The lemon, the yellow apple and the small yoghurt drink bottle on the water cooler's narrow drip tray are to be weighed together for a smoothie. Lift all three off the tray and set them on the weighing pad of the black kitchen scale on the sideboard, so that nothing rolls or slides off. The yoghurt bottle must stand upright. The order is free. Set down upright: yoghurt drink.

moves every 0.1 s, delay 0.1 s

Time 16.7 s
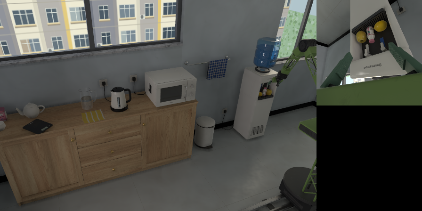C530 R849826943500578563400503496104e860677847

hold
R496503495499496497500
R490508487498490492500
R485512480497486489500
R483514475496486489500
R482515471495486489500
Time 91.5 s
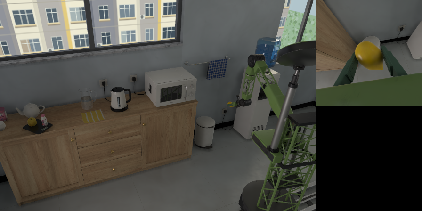C530 R700856866461556573588500547062e732705815

B490569526
B492568526
B492567525
B494565524
B496563524
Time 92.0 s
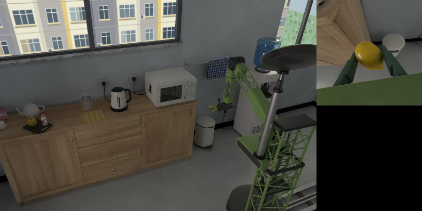C530 R644856844454556569583500555062e680705796

B496561523
B498558522
B500555521
B500551520
B500548518
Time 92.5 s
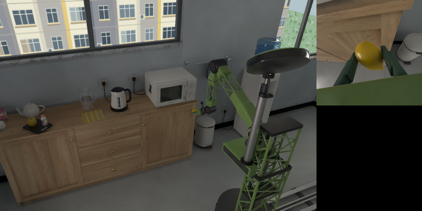C530 R596856824448556565578500562062e636705778

B501544516
B502540515
B502535514
B502531512
B502526510
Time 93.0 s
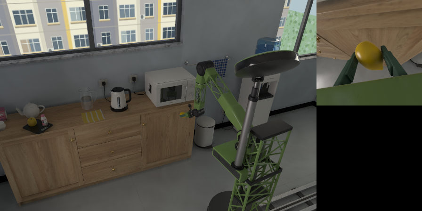C530 R564856809445556562574500567062e605705765

B502521508
B502517507
B501512505
B501507503
hold
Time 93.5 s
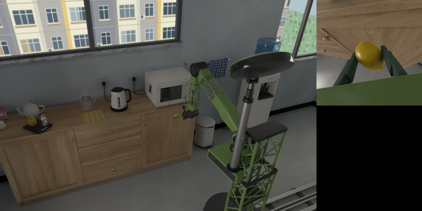C530 R550856802443556560573500569062e590705758

B500503501
B500508503
B502515505
B503520508
B503525510
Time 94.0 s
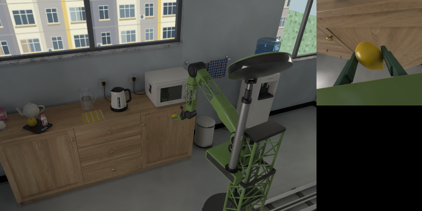C530 R543856799442556559572500570062e585705756

B503530511
B504535513
B506539515
B507544517
B508548518
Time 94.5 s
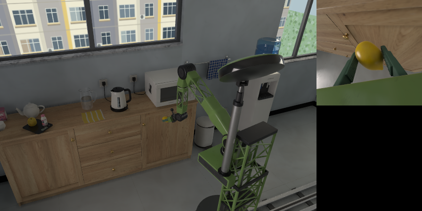C530 R517856786439556556568500573062e562705745

B510552520
B511555521
B512558523
B514561524
B516564525
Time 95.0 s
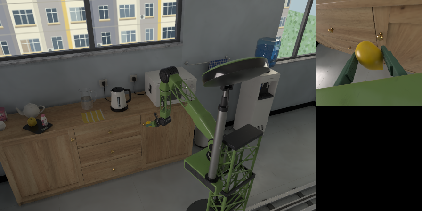C530 R474856763435556551562500578062e524705727

B517566525
B519567526
B522568527
B523569527
B524569527
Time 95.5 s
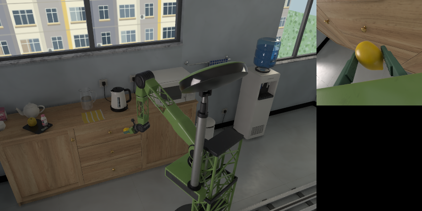C530 R422856733430556545554500584062e476705702

B526569527
B527568527
B529567527
B530565527
B530563526
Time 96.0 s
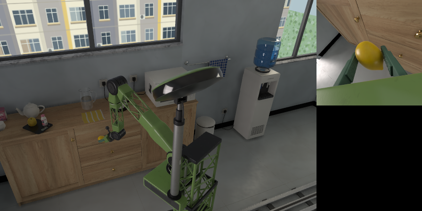C530 R369856700426556537545500589062e427705674

B530560525
B530557524
B530554523
B529551522
B528547521
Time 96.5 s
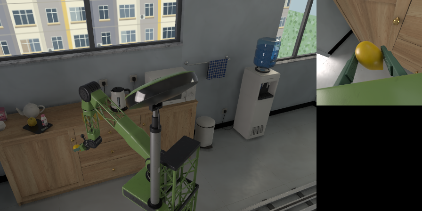C530 R324856669423556530536500593062e383705648

B528543520
B526539518
B523536516
B521532514
B519527513
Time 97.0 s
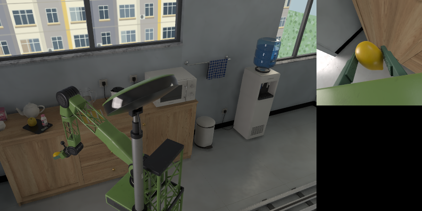C530 R292856645421556525530500595062e350705627

B517522511
B514518509
B510515506
B507510505
B505505503
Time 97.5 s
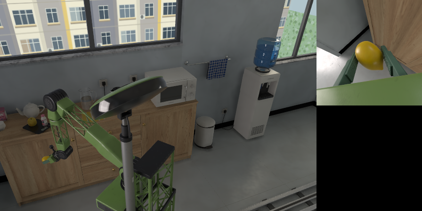C530 R276856633420556522526500596062e334705616

hold
hold
hold
hold
R494495511500505500500
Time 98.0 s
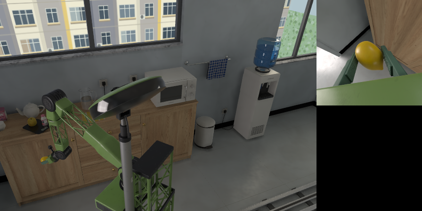C530 R274856632420556521526500597062e332705615

R487489524500510500500
R481483534500513500500
R478480541500516500500
R477479544500518500500
R477480544501519500500
